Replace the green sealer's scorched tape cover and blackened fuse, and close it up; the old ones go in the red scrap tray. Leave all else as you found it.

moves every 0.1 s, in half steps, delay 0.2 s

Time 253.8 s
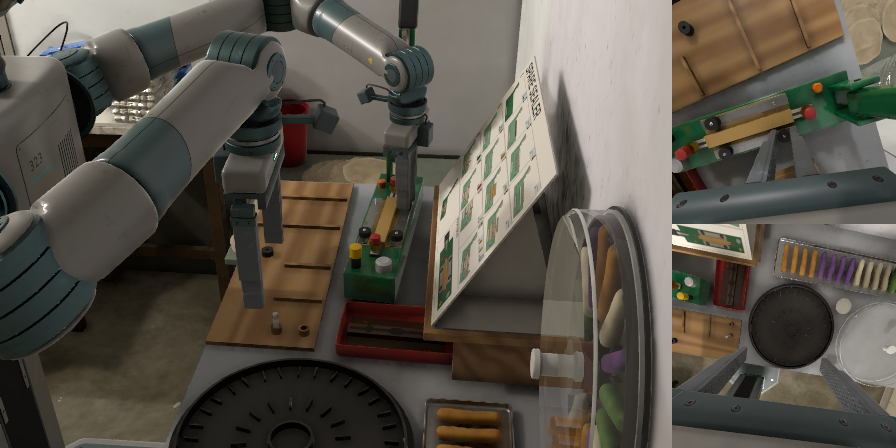C532 R472647457500600500489500401128e428598387 L526698583500600500551500586021e468617643

L498500499500634500500e503510497
L498500499500636500500
L498500499500636500500
L498500499500636500500
L498500499500636500500e503508497
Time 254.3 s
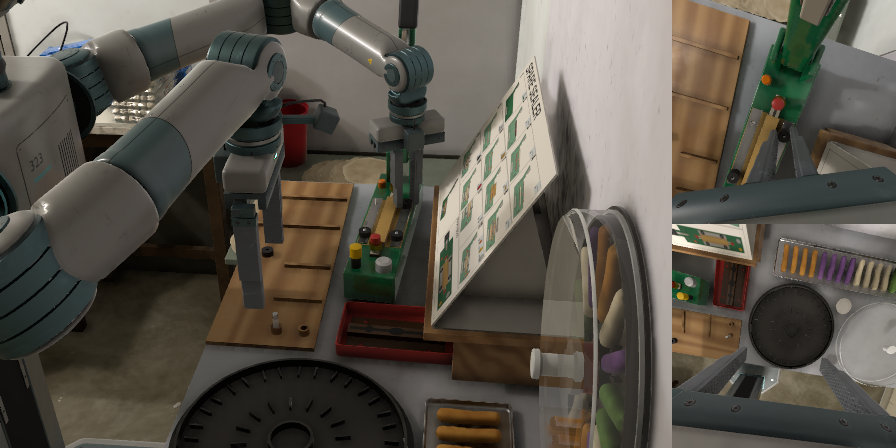C532 R472647457500600500489500401128e428598387 L527698583500600500600500510021e468619644

L495500497500636500500
L495500497500636500500
L495500497500636500500
L495500497500636502500
L496500499500636502500
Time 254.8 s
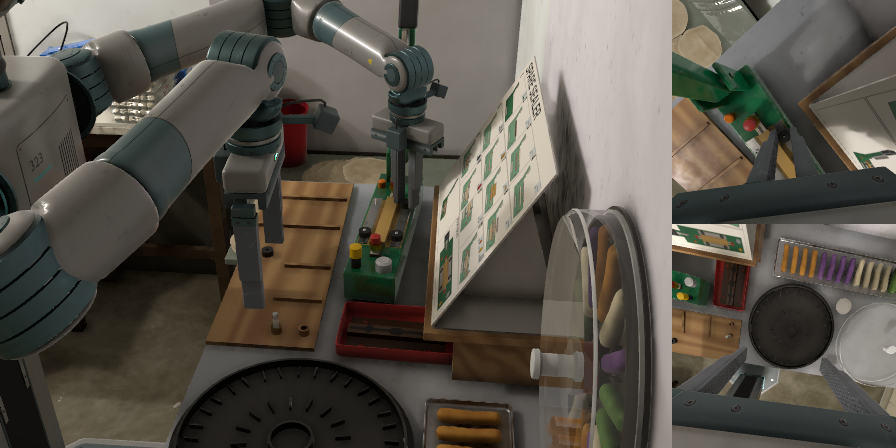C532 R472647457500600500489500401128e428598387 L527698583501600500565499424021e468621644

L496500499500634502500e505510495
L496500499502634501500
L496500499502634500500
L496500499502628500500
L494500500502594500500
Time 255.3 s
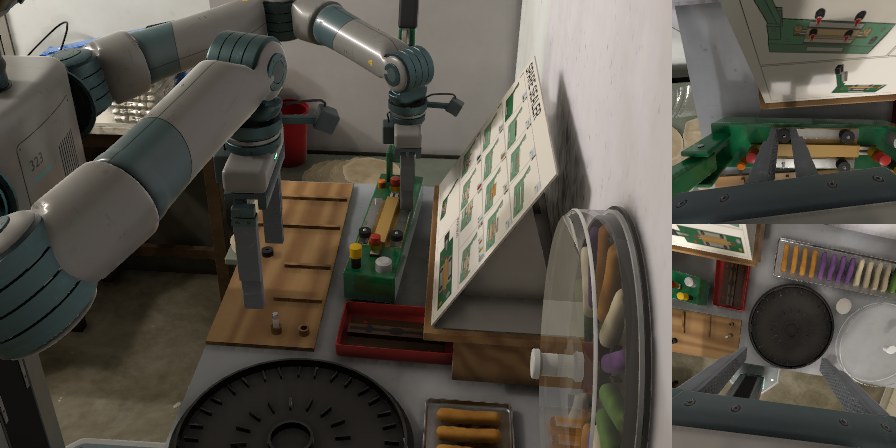C532 R472647457500600500489500401128e428598387 L527698582500600499475500403021e468623645

hold
hold
hold
hold
hold
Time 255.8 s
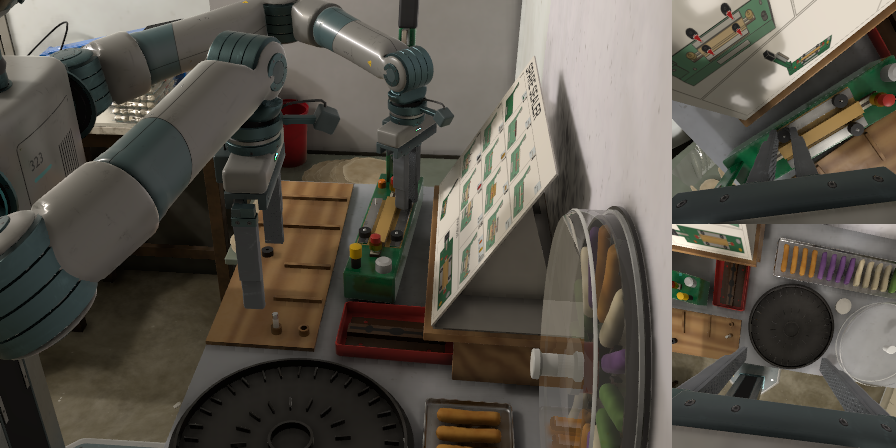C532 R472647457500600500489500401128e428598387 L527698582501600499439500421021e468624645

L496500501500500502510
L496500501500500502509e506494490
L496498501e504496493
Le504496493
L498498500502476500500
L498498500502432500500
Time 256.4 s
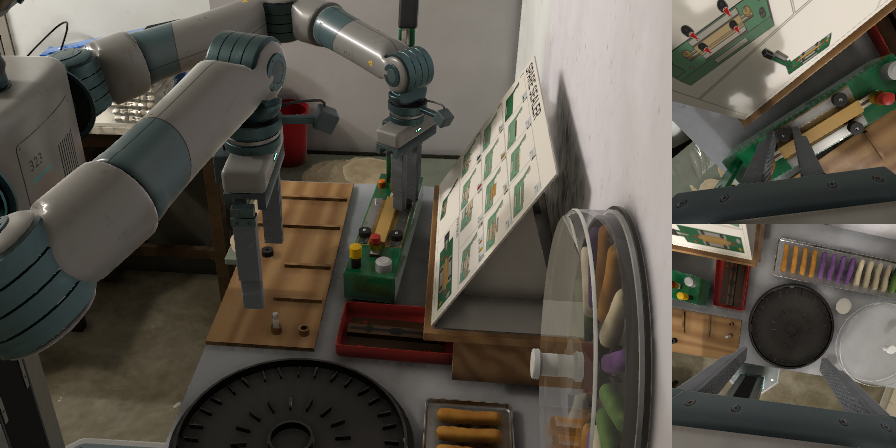C532 R472647457500600500489500401128e428598387 L526699583500600500439500421030e468623645

L498496499500392500500
L498496499500368498500e504492493
L498496499500360498500
L498496500500356498500
L498498500500356500500
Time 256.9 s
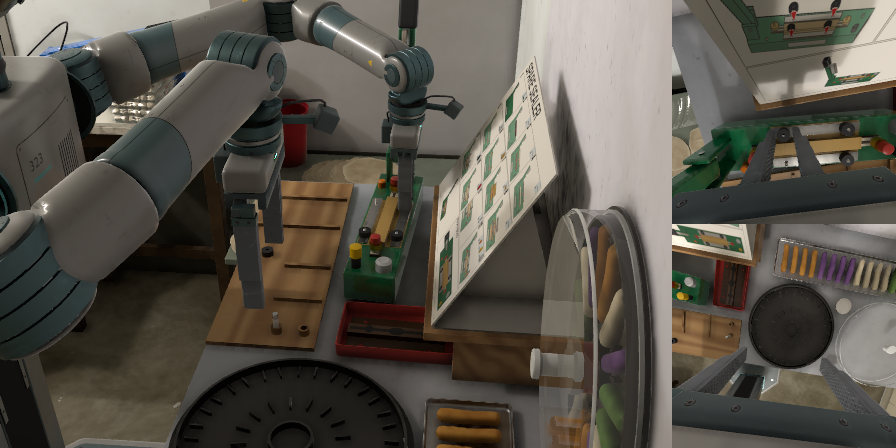C532 R472647457500600500489500401128e428598387 L526698582500600500503500400030e468622644

L500498500500356500500e502492493
L498498500500356500500
L498496499500356498500
L496498501500356498500e501490496
L498498500500356498500
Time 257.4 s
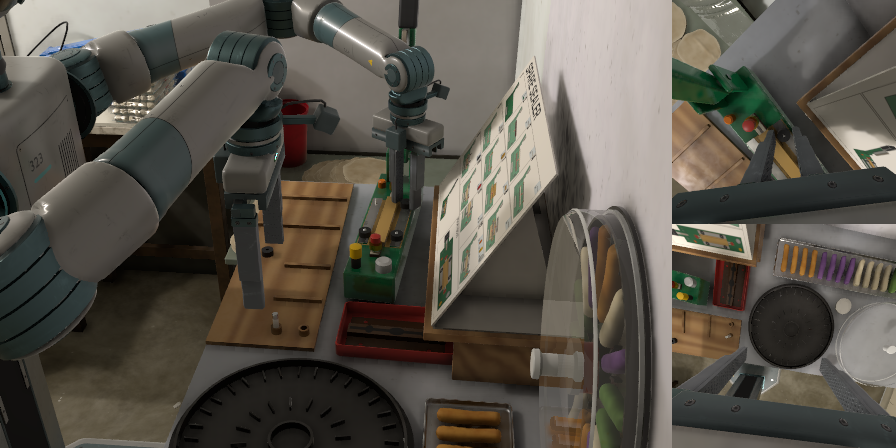C532 R472647457500600500489500401128e428598387 L526698582500600500587500452030e468620644

L498498500500356498500
L500498500498356500500e502490493
L498498499498356500500
L498498500500356500500
L498498500500356500500
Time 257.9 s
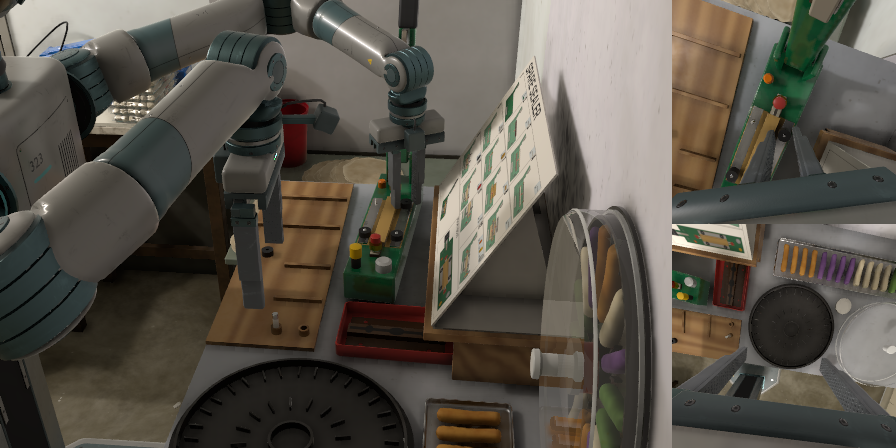C532 R472647457500600500489500401128e428598387 L526698582500600500586500550030e468618643

L498496500500356498500
L498498500500356498500e502486493
L498498500500356500500
L498498500500356500500
L498498500500356500500
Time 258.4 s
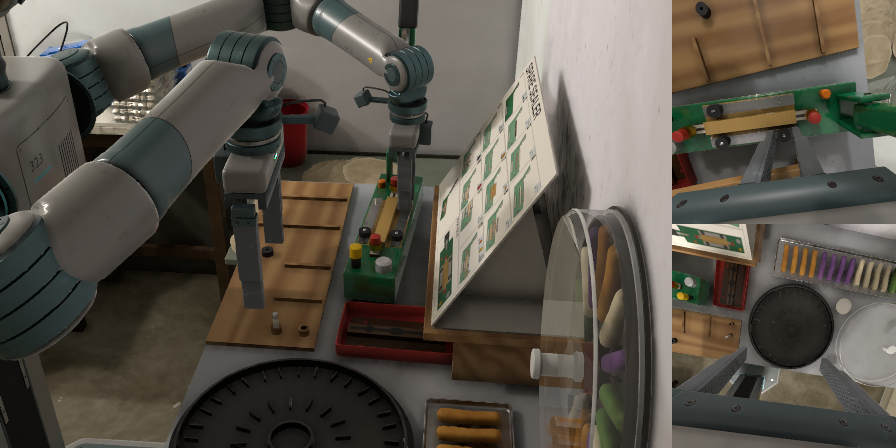C532 R472647457500600500489500401128e428598387 L526698582500600500501500600030e468615643

L498498500500356500500e503486489
L498498499500356500500
L498498500500356500500
L498498499500356500500
L498498500500358500500
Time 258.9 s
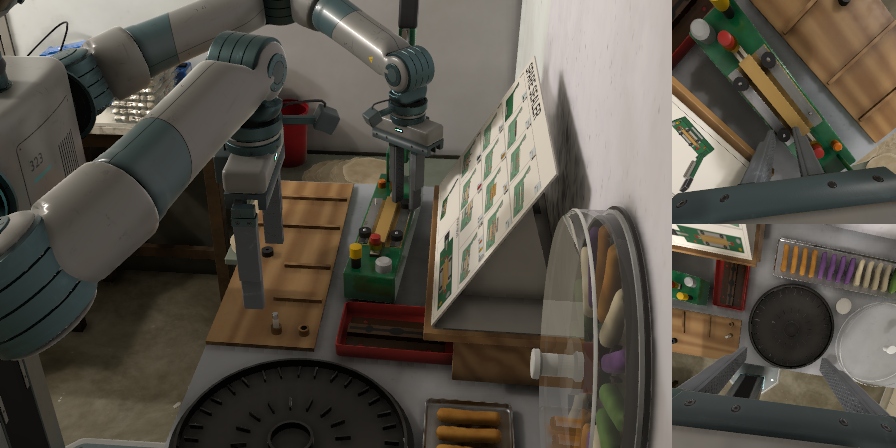C532 R472647457500600500489500401128e428598387 L526698582500600500415500552030e468612642

L498498500500358500500e503480487
L496498501502382500500
L496498501502424500500
hold
L498498500
